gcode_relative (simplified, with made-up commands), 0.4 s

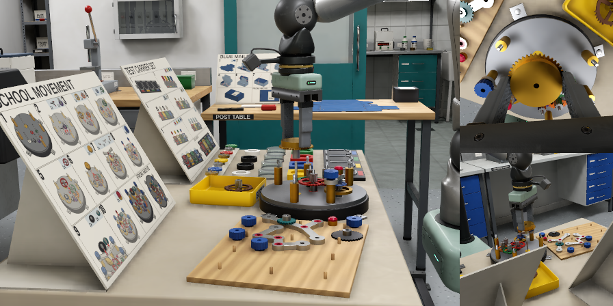R 426 222 137, 0 0 -100, 49 -87 0, 55. Base. Camera 411 1383 337, 12 -97 -19, -99 -12 -2

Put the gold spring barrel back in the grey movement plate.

G91 G1 X0.1 Y-1.6 Z-4.0 A0.0 B0.0 C0.0 S44.9
